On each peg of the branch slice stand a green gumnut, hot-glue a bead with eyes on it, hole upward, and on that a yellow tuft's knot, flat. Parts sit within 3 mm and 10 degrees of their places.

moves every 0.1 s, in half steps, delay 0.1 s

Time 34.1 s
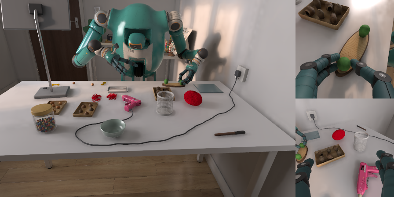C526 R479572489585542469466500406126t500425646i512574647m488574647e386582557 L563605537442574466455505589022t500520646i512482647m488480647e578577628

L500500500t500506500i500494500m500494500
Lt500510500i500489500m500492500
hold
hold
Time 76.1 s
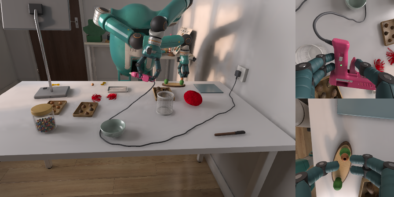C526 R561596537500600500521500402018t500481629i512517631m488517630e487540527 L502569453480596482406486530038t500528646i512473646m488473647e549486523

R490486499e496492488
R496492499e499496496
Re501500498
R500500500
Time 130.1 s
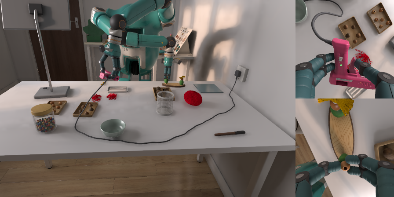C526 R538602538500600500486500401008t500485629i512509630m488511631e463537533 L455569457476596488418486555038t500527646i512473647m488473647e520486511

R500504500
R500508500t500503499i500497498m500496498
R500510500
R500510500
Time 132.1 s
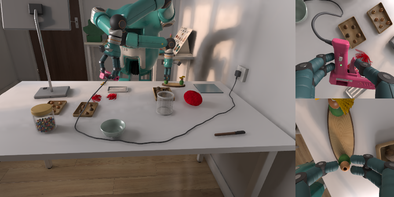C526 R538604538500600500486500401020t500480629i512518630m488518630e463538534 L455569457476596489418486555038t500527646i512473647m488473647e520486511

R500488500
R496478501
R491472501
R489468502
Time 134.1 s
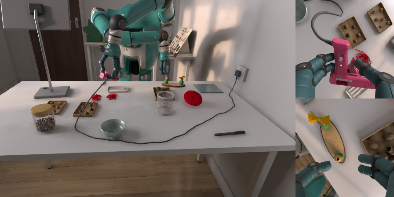C526 R536592533521597489455500411049t500466631i512533632m488533632e450538526 L455569457476596488418486555037t500527646i512473647m488473647e520486511

R487496483488528479500
R481496483488530481500
R476496483487530483500
R470498483487530483500
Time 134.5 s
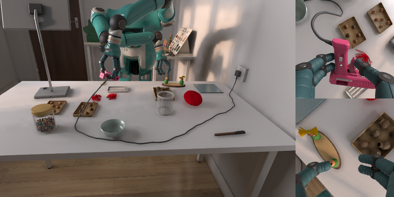C526 R533591529530593477439500421050t500466631i512533632m488533632e444541524 L455569457476596489418486555037t500527646i512473647m488473647e520486511

R457500483485528484500e454540503
R443500482484528486500e446564515
R428500483484528486500e434582530
R417502483485524488500e426590541
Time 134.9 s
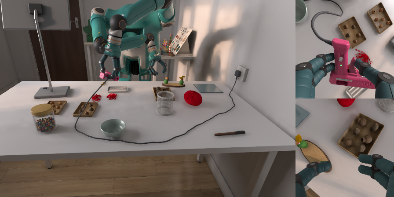C526 R520590524534584458421500438050t500466631i512533632m488533632e430554527 L455569457476596489418486555037t500527646i512473647m488473647e520486511

R412504485488520492500e422572540
R441504492e448536522
R480500497e483508505
hold
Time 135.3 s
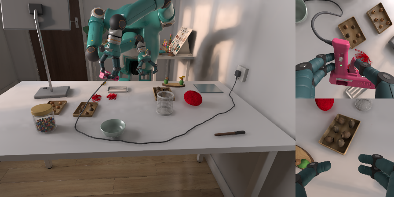C526 R507591522533580450416501445050t500466631i512533632m488533632e419564532 L455569457476596488418486555037t500527646i512473647m488473647e520486511

hold
hold
hold
R496480492502496501500
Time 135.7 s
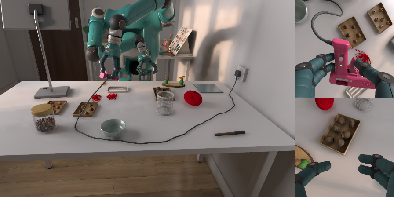C526 R508591522533580450416500445050t500466631i512533632m488533632e419564532 L455569457476596489418486555037t500527646i512473647m488473647e520486511

R486458485505492504500
R468442478510486508500e474458472
R447438477513482511500
R423446485514478514500
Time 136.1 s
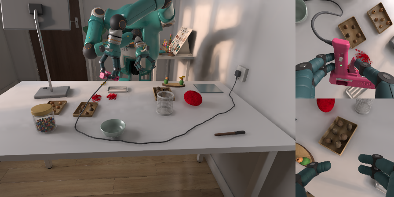C526 R501580518533585459422500438050t500466631i512533632m488533632e413557527 L455569457476596488418486555037t500527646i512473647m488473647e520486511

R406464494516474514500
R397482502514474514500e401472503
R394496507512474513500
R392504510512474515500
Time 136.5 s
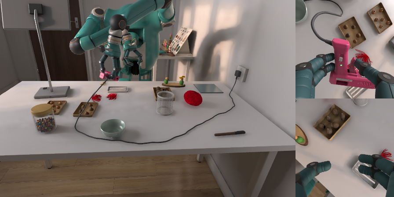C526 R482575518531591472434500425050t500466631i512533632m488533632e399552526 L455570457475596489418486555037t500527646i512473647m488473647e520486511

R393510515511476517500
R396518518511476517500
R398526519511474517500
R401532522509474516500
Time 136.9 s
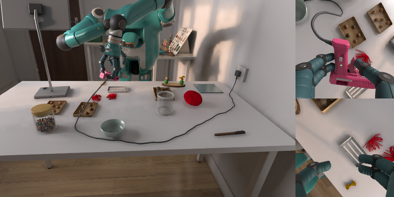C526 R456579522523596487452500412050t500466631i512533632m488533632e372547537 L455569457475596489418486555037t500527646i512473647m488473647e520486511

R405538523508472518500
R410546527508472518500
R415554529506470519500
R425562533506468519500
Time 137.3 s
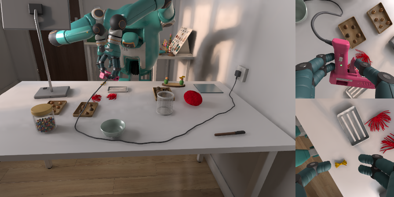C526 R435588528513599496472499404050t500466631i512533632m488533632e357543549 L455569457475596489418486555037t500527646i512473647m488473647e520486511

R437566533506470519500
R456558529503476516500
R473544522502482511500
R487524512500490506500
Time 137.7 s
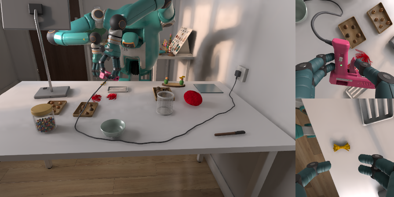C526 R425600534502600500489500401050t500466631i512533632m488533632e353544556 L455569457476596489418486555037t500527646i512473647m488473647e520486511

R497508503
hold
hold
R509508499502502501500
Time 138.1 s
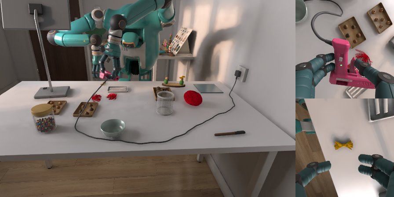C526 R424602535500600499492499400050t500466631i512533632m488533632e353545557 L455569457476596489418486555037t500527646i512473647m488473647e520486511

R518520498
R526534499500502500500
R525542501500502500500
R521538501
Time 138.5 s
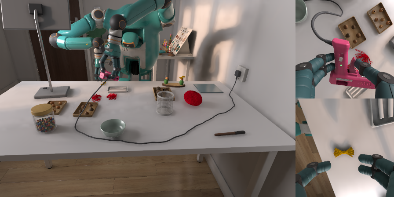C526 R428607535500600500490500400050t500466631i512533632m488533632e356549555 L455569457476596489418486555037t500527646i512473647m488473647e520486511

R513530498
R507516498
hold
hold
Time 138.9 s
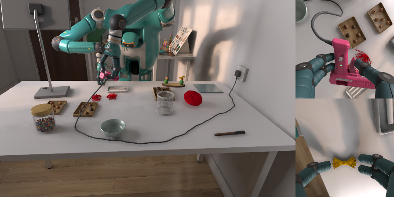C526 R431613534500600500490500400050t500466631i512533632m488533632e359554555 L455569457476596489418486555037t500527646i512473647m488473647e520486511

R499500502
R499504502
R500508500
R500510500
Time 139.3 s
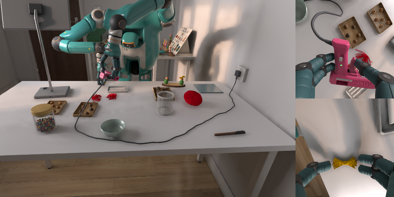C526 R431614535500600500490500400050t500466631i512533632m488533632e359554555 L455569457476596489418486555037t500527646i512473647m488473647e520486511

R500510500
R500510500
R500498500
hold
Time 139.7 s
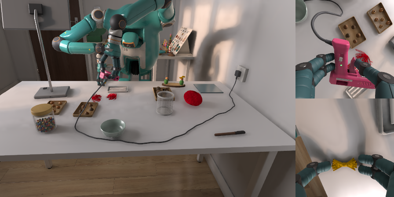C526 R431614535500600500490500400050t500466631i512533631m488533632e359554555 L455569457476596489418486555037t500527646i512473647m488473647e520486511

hold
hold
hold
hold
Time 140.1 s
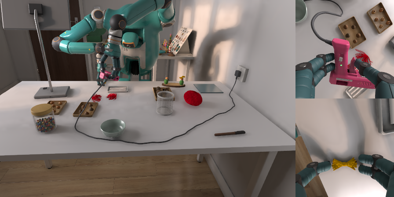C526 R431614535500600500490500400050t500466631i512533632m488533632e359554555 L455569457476596489418486555037t500527646i512473647m488473647e520486511

Rt500505499i500495499m500495499
hold
Ri500495499m500495499
Rt500503499i500495499m500495499
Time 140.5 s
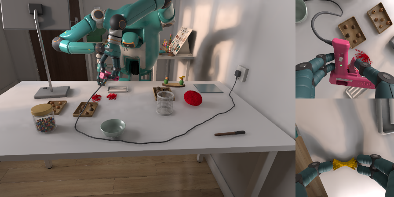C526 R431614535500600500490500400042t500470630i512529631m488529631e359554555 L455569457476596489418486555037t500527646i512473647m488473647e520486511

Rt500504500i500495500m500495500
Rt500502500i500499500m500499500
Rt500504499i500499499m500499499
Rt500506497i500498498m500497498
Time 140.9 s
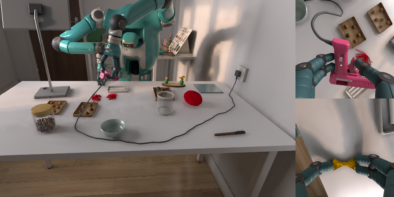C526 R431614535500600500490500400039t500471630i512527631m488527631e359554555 L455569457476596489418486555037t500527646i512473647m488473647e520486511

Rt500507497i500496498m500496498
hold
R500498500t500505499m500496499
R500492500i500496499
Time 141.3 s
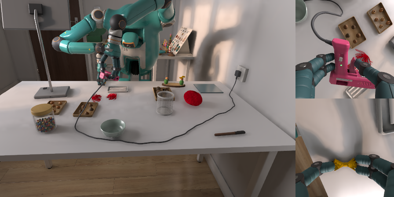C526 R431614535500600500490500400036t500473629i512527630m488527630e359554555 L455569457476596489418486555037t500527646i512473647m488473647e520486511

R500484500
R500476500i500496499m500495499
R499470502
R500464500
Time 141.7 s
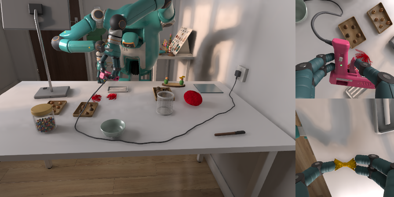C526 R431610535500600500490500400035t500474629i512526630m488526630e359553554 L455569457476596489418486555037t500527646i512473647m488473647e520486511

R500466500
R500474500t500505498i500496499
R500482500
hold
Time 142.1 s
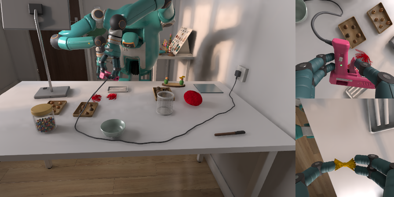C526 R431603535500600500490500400034t500474629i512525630m488525630e358550552 L455569457476596489418486555037t500527646i512473647m488473647e520486511

hold
hold
R499492496500504494500 Lt500489497i500507499m500510497
R499482491498510487500 Lt500481494i500513497m500515495
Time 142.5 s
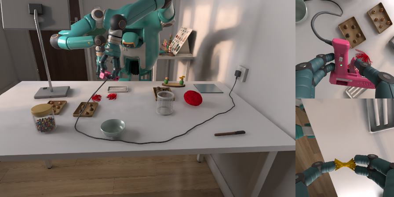C526 R431602534502600500489501401033t500474629i512525630m488525630e358549553 L455569457476596489418486555037t500527646i512473647m488473647e520486511

R495470483497514480500 Lt500475490i500518495m500520493
R494462476496516475500
R494458468496518471500 Li500518495m500520494
R497458461494518470500 Lt500480492
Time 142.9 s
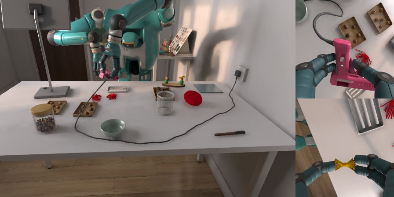C526 R430594529520598496477501403033t500475629i512525630m488525630e350543560 L455569457476596489418486555029t500522644i512476646m488476646e520486511

R495460456491518471500
R496460452491520471500
R497460450489520471500
R497462448489518473500
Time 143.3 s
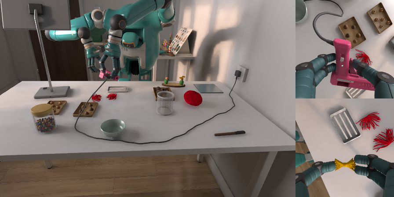C526 R430585518539591485464501407033t500475629i512525630m488525630e345538567 L455569457476596489418486555029t500522644i512476646m488476646e520486511

R497466448488518474500
R500466447486518474500
R502468448486518474500
R502472448486520474500
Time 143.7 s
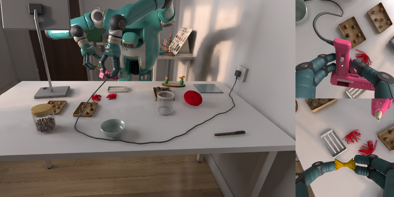C526 R430578508551581473453500412033t500475629i512525630m488525630e343538571 L455569457476596489418486555029t500522644i512476646m488476646e520486511

R506476449484520473500
R507482450482518474500
R512490453481518476500
R515496457483518477500
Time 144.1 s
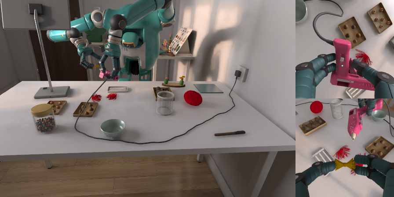C526 R432573495561564454440500420033t500475629i512525630m488525630e344545575 L455569457476596489418486555029t500522644i512476646m488476646e520486511

R514500467485516482500
R512502479488512487500
hold
hold
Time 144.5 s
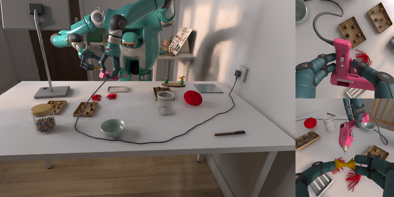C526 R434573490563554444433500426033t500475629i512525630m488525630e347552577 L455569457476596489418486555029t500522644i512476646m488476646e520486511

R500500500
hold
R501500498
R504498495
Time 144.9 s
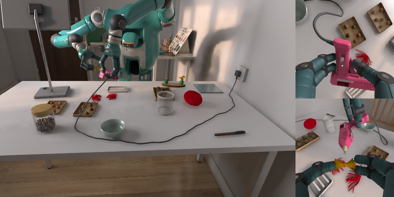C526 R434573490563554443433500426033t500475629i512525630m488525630e347552577 L455569457476596489418486555029t500522644i512476646m488476646e520486511

R509498493
R515498486
R519498483
R516500485
